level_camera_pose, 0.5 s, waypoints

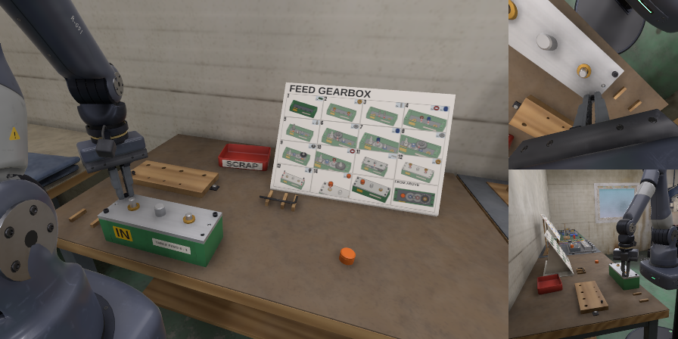R -272 313 463, 0 100 1, -76 0 -65, 9. Base. Camera 394, 1 48 88, 100 -2 0
R432578366500600501424500435009 B500500500

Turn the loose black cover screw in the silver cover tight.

R432578365500600501408499538000
